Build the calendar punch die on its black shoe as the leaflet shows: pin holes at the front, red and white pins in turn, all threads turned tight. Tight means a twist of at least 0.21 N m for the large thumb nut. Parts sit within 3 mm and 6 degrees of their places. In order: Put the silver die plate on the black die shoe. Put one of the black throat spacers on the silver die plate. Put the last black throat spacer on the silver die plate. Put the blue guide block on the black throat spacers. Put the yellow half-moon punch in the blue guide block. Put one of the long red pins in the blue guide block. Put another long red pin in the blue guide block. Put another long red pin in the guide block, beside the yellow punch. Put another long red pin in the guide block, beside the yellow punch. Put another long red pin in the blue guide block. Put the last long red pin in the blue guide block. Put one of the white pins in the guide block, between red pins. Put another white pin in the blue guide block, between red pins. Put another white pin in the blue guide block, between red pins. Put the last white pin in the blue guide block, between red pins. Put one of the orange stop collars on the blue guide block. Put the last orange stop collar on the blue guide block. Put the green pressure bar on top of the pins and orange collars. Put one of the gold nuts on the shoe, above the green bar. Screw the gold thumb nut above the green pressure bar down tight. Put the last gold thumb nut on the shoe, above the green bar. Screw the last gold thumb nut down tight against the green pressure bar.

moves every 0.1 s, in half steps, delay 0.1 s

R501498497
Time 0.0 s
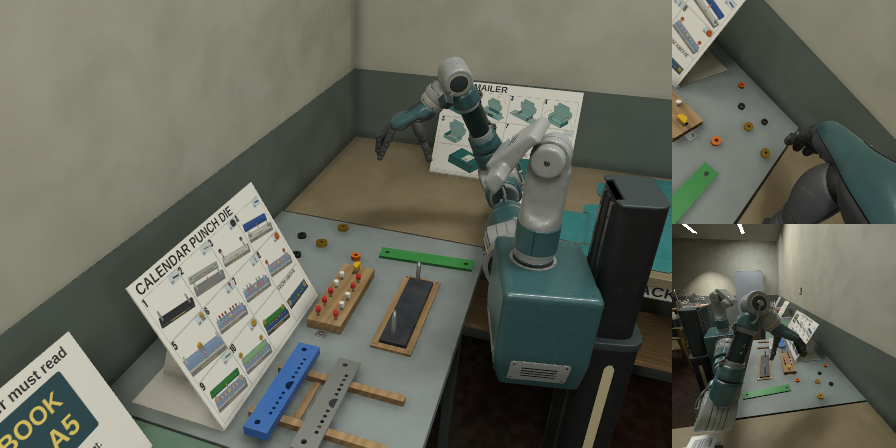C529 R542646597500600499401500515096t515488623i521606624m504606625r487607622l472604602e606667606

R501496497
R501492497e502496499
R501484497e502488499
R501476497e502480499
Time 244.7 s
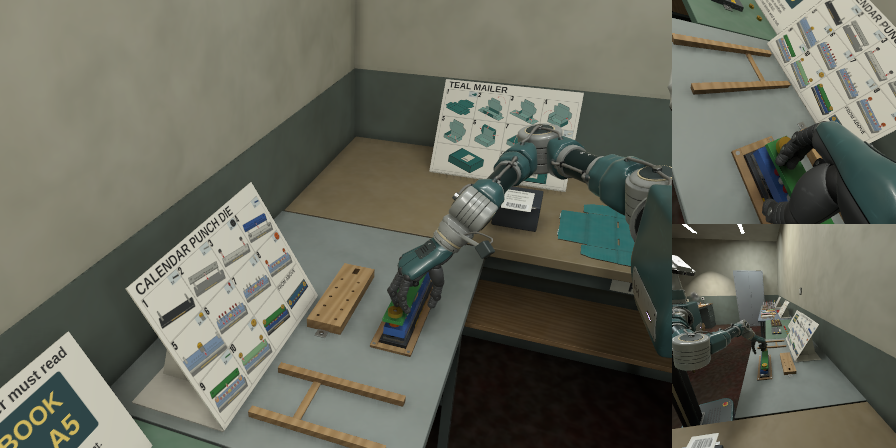C529 R541687501499600500402499478040t515517625i523571625m505572624r490540566l479539559e614632572

R496502460i500505500m502507502
R485504465m502509503
R474504479i500501500m502510503
R471502494m501510503
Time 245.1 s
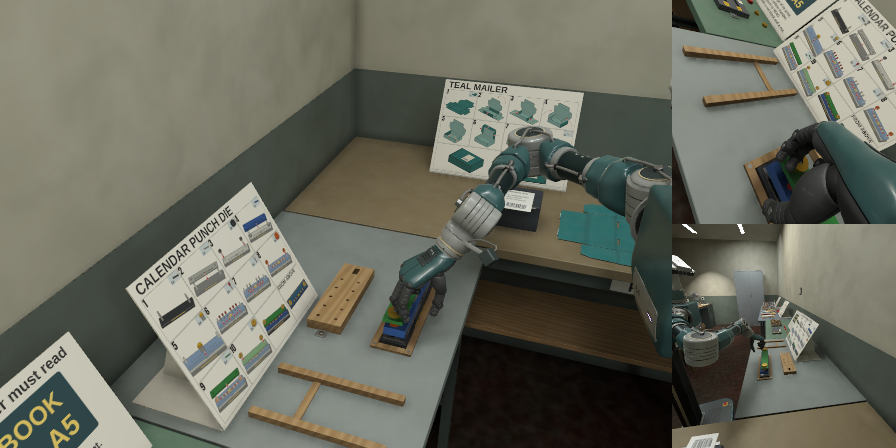C529 R539687493500600500403500477043t515517625i523576625m507573625r490540566l479539559e607633569

R471500510
R478498519
R484500528m499501500
R493500530m499499499
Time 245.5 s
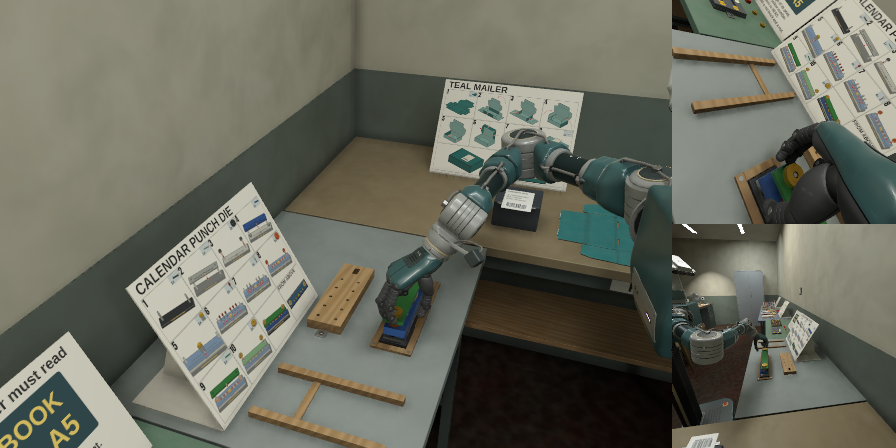C529 R533687496500600500403500477047t515517625i524576625m508582627r490540566l479539559e607633569

R498500532m499497499
R500500531m499496499
R497500530m499496500
R493500526i498493500m500497500
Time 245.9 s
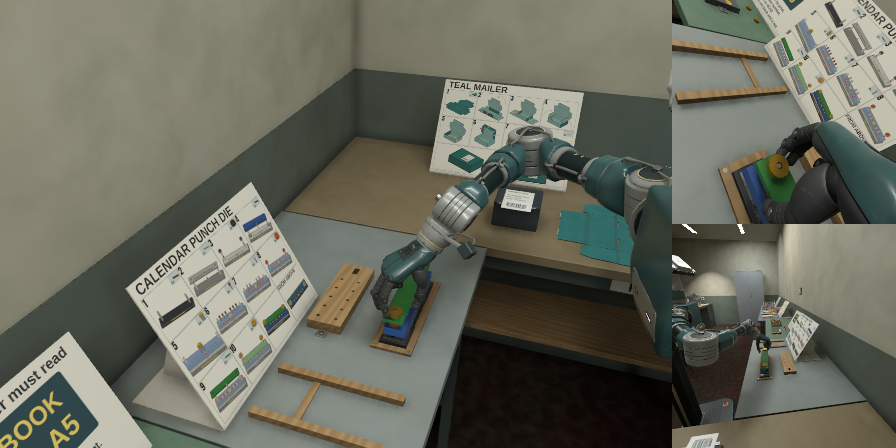C529 R532687503500600500403500477048t515517625i525582626m506579626r490540566l479539559e612632571

R487498502i499492500
R484498477i500497500e472496489
R489500459i500501500
R498500459i500502500
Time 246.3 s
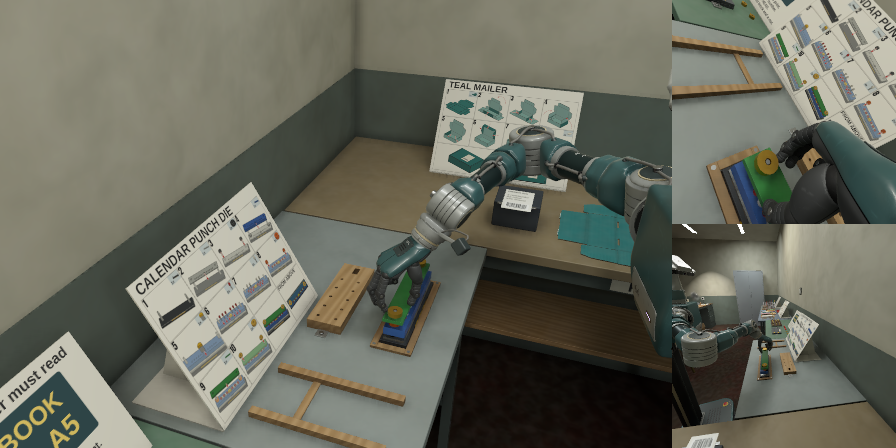C529 R529687502500600500403500477043t515517625i524574626m507576626r490540566l479539559e608632569

R504498471
hold
hold
hold
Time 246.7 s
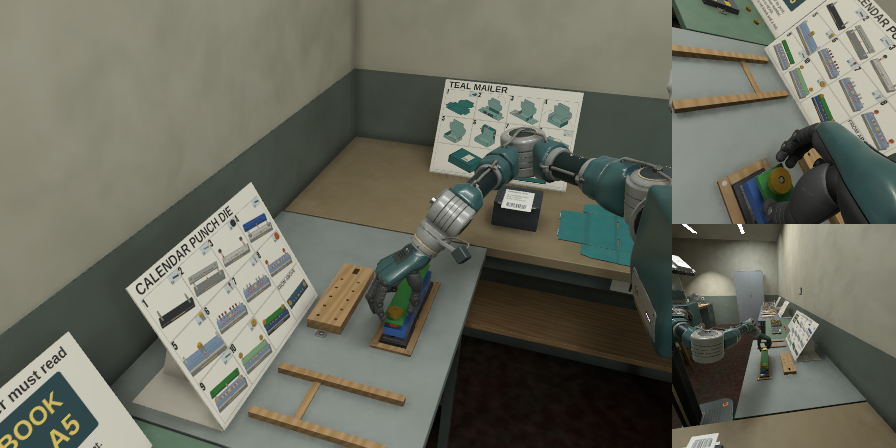C529 R529687498500600500403500477044t515517625i523576626m507576626r490540566l479539559e605632568

R501500497e501492502
Re496472500
Re496462502
Re493456499
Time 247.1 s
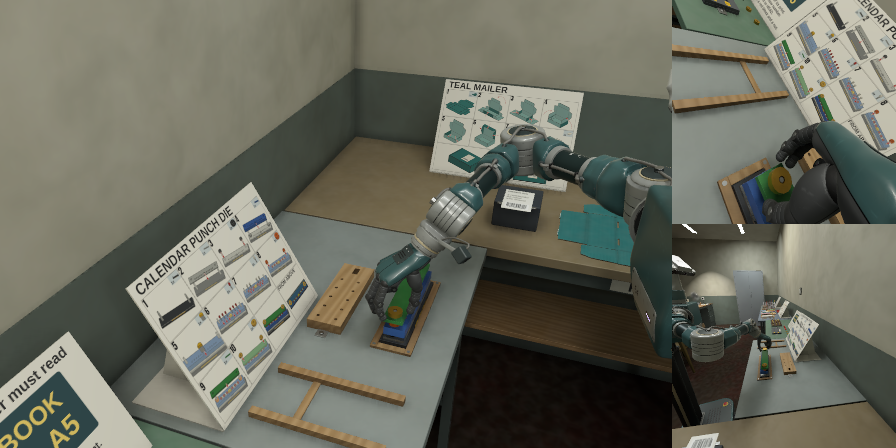C529 R529688498500600500403500477044t515517625i523576626m507576626r490540566l479539559e605628568

R504500498
hold
hold
R501500497
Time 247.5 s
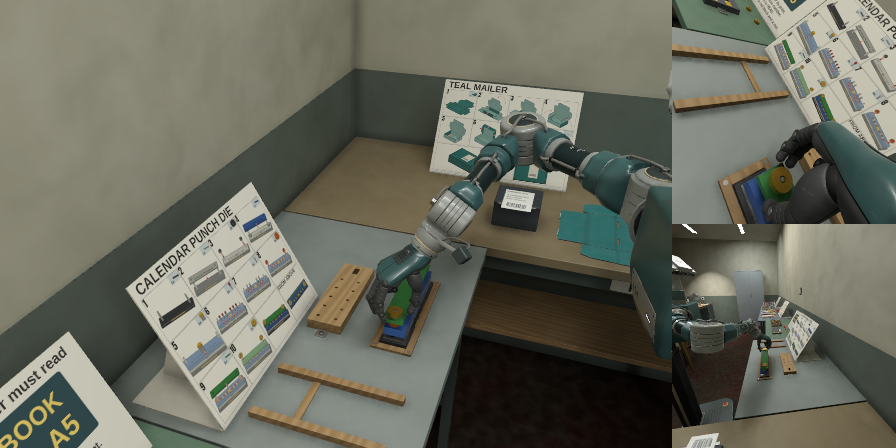C529 R529688498500600500403500477044t515517625i523576626m507576626r490540566l479539559e604624568

R501500497t500506500i500494500m500494500
hold
Rt500506500i500494500m500494500
Rt500505500i500494500m500499499
Rt499500500i500494500
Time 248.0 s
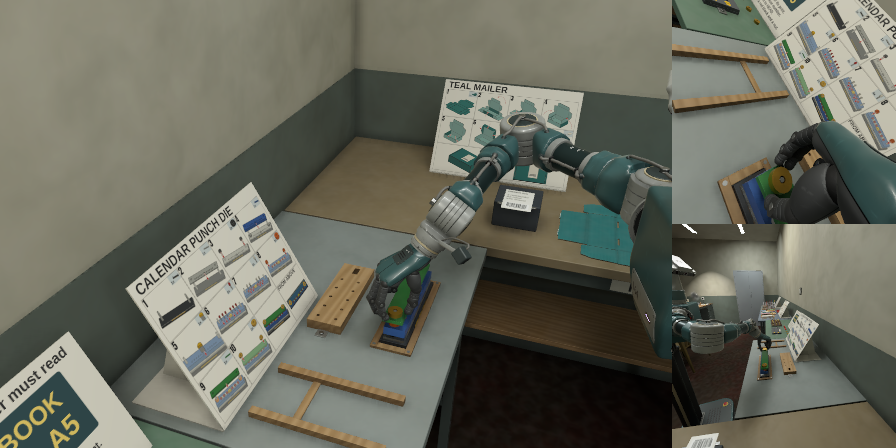C529 R529688498500600500403500477034t516522625i523570626m507573627r490540566l479539559e604624568

Ri500494500
Rt500508499i500497499m500495499
Rt501520495i499491497m500489497r500500497l500500498
Rt503532489i498486495m499483494
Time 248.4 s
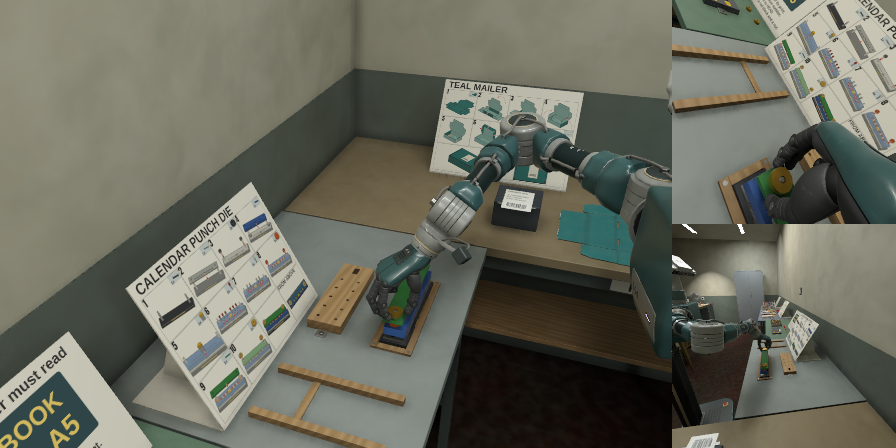C529 R529688498500600500403500477032t516523625i524566626m506574626r490540566l479539559e604624568

Rt502534487i497485494m499481493r500500497l501500497
R502500499500508500500i498487495r500500497
R500498500500524500500t502527489i498484495m500487496r500500497l501500498
R500498500500538500500r500500497l500500498
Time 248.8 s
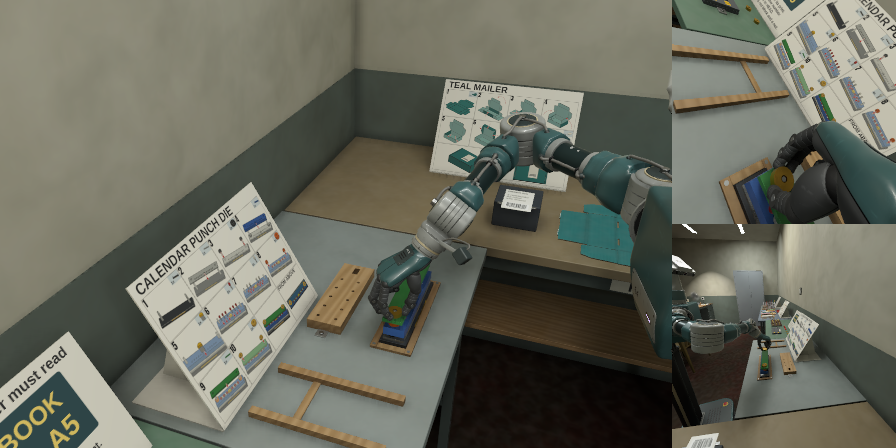C529 R529688497500600500402500481019t517531623i524563624m505568624r490540562l479540556e603625567

R500498500500550500500r500500497l500500498
R501498502502556499500l500500498
R501498502502558499500r500501497l500501498
R503498501502558499500
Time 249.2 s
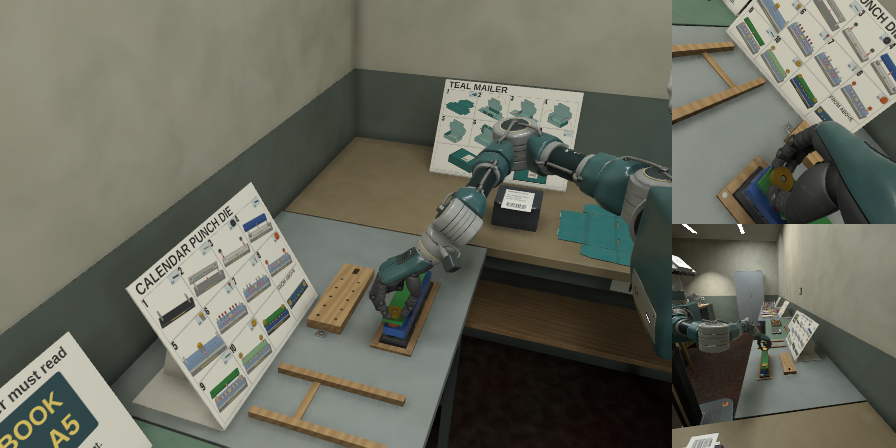C529 R529688497500600500401500517019t517531623i525562625m506568625r490540559l479540553e596627563

R503498501502558499500
R504498503502558499500r500501499l500501499
R504498503502558499500
R504500503502558499500
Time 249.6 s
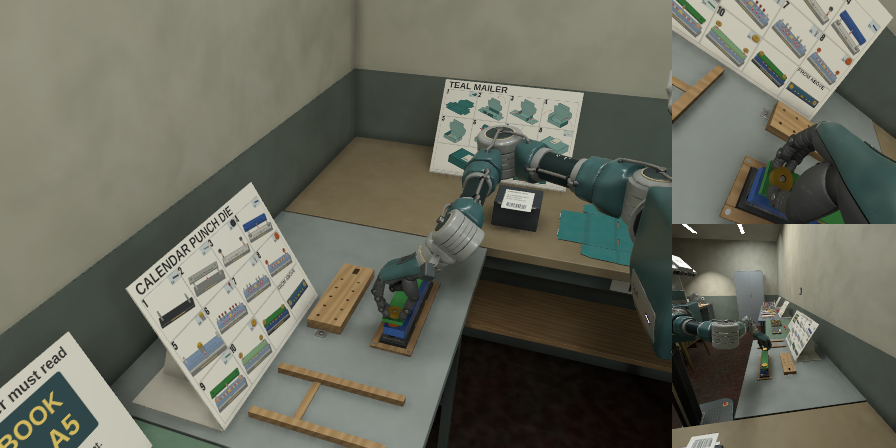C529 R529688497500600500417500556019t517531624i525562625m506568625r490541557l478541552e587630556

R504500503502558499500t503528489i496485494r499501499
R505498502502558499500
R506500504502558499500
R506500504501550497500
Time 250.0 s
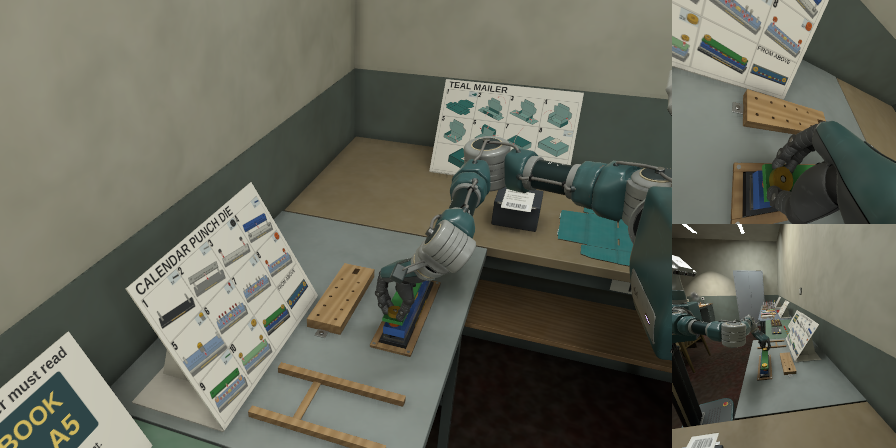C529 R529688497499600500446500584019t516530624i524562625m506568625r490542556l478541551e580633549

R508498503501536497500t506529488r500501500
R508498503501524497500
R508500503502520499500
R504498498500498500500
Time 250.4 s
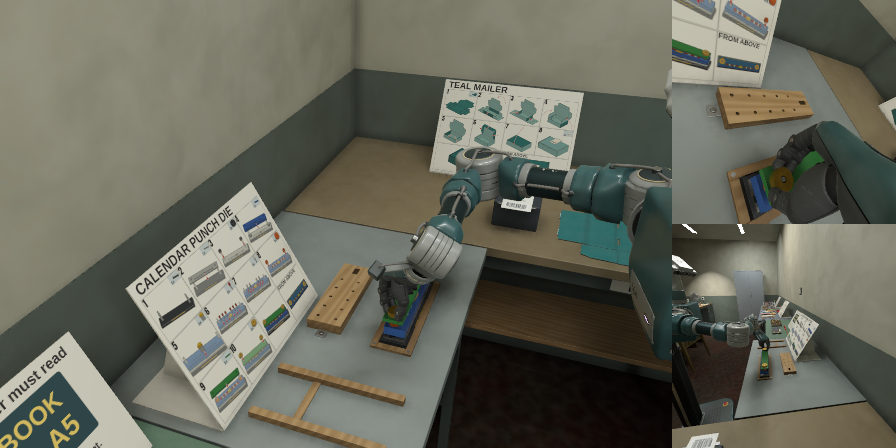C529 R529688497500600500468500595020t515530624i524562625m506568625r490543556l478541551e577635545

Rt508529487
hold
hold
hold
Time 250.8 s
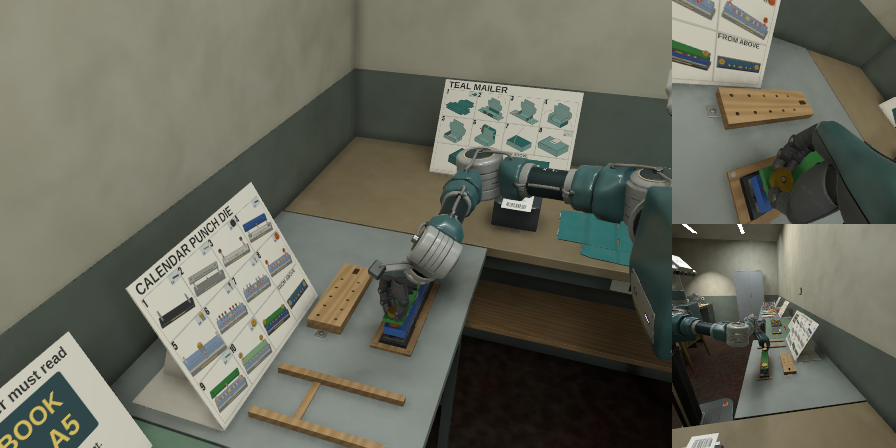C529 R529688497499600500465500594020t516530624i524562625m506568625r490543556l478541551e577635546

Rt506523492i498488496m499489496
R504496500t502509498i499495499m500496499e497486499
Rt499500500i500501500m500501500e499482503
R504492500t500499500e498478501
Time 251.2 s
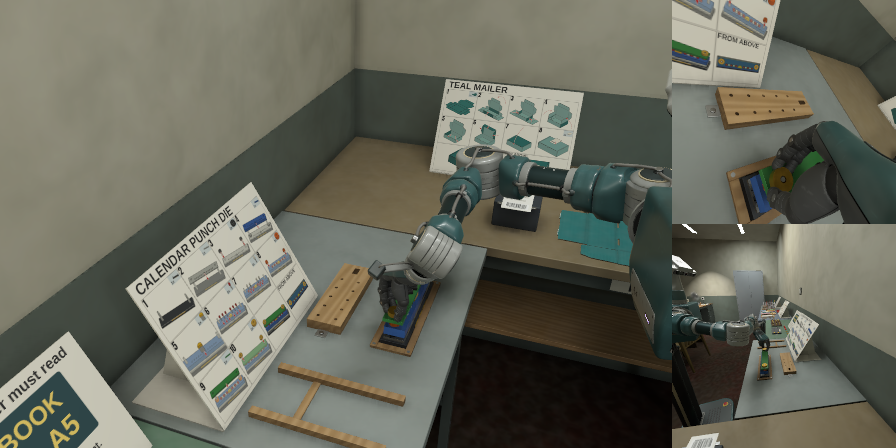C529 R529688497499600500465500594022t515529624i525563625m506569625r490543556l478541551e577633546

R509472500t500499500i499502500m500502500e500458504
R514448502t500499500i499502500m500502500
R525426506t500495500i499505500m500505500r500500501l500500501
R533418508t500489500i500511500m500510500r500499502
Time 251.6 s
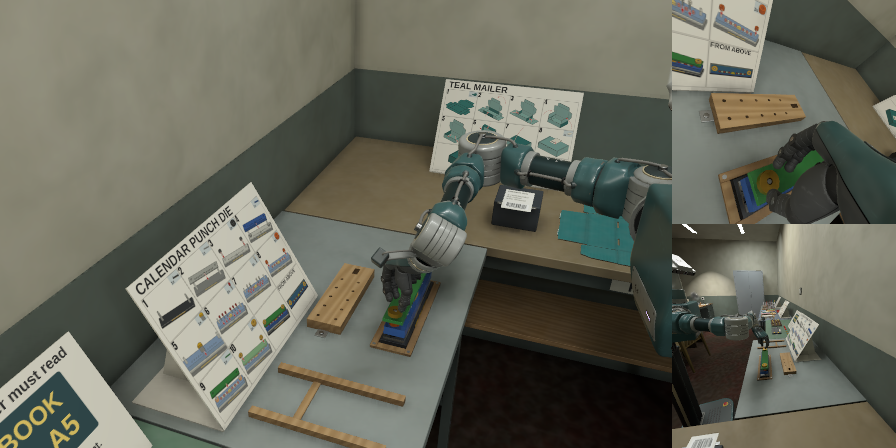C529 R532678498499600500465500594028t515526624i524567625m506572625r490543557l478542552e578625547

R533424508t500485500i500515500m500514500r500498506l501498505e523360507
R528440507502500499500m500509500r500499504l500499504e526352498
R518460505m500503500l500499502e521412498
R509486500i500502500m500499500r500500502l500500502e510476502
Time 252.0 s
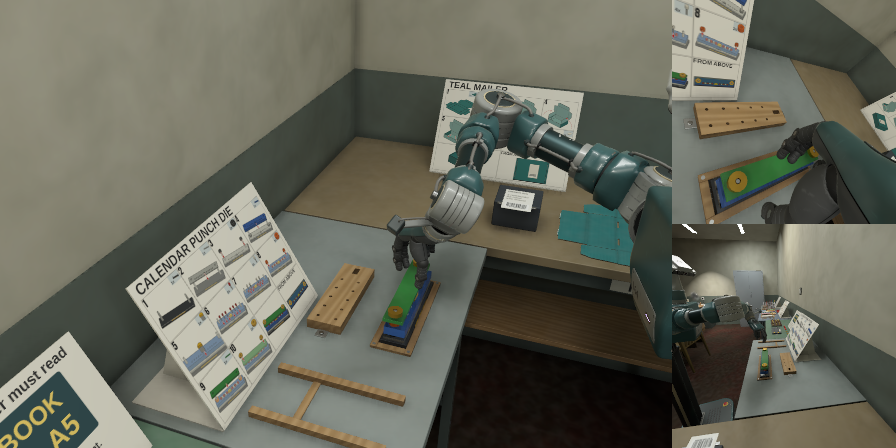C529 R537665500499600500465499594055t515512624i524581625m506584625r490541561l478540556e582603548

Ri500501500e501500502
Rm500499500r500500502
Rr500500502l500500502
Rr500500502
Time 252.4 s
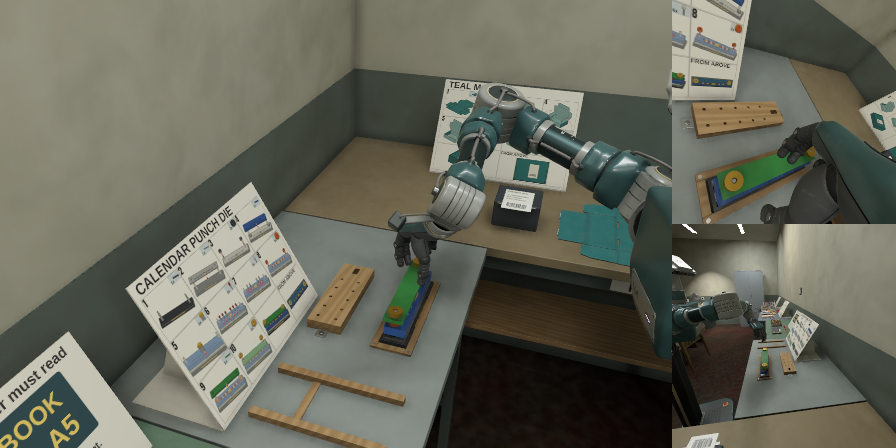C529 R537665500500600500465500594056t515511624i524582625m506583625r490541564l478540558e582603548

hold
Rr500499501l501499501
Rr500499501
hold
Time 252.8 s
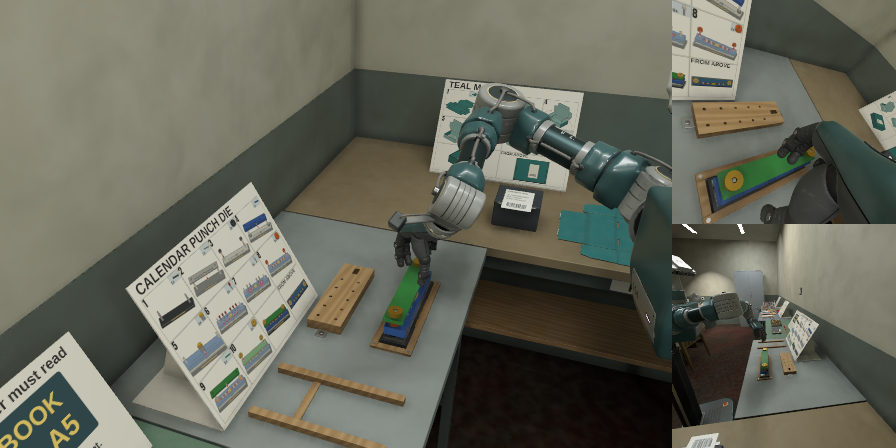C529 R537665500500600500465500594056t515511624i524582625m506583625r490540566l479539560e582603548

hold
hold
hold
hold
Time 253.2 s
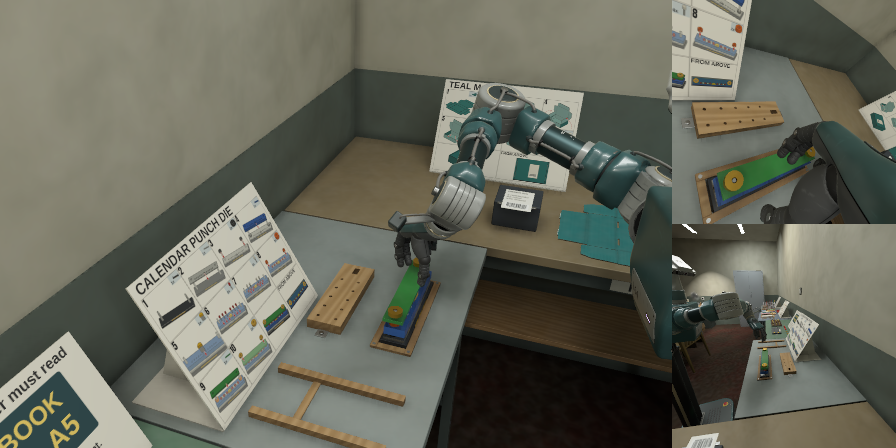C529 R537665500500600500465500594056t515511624i524582625m506583625r490540566l479539560e582603548

done
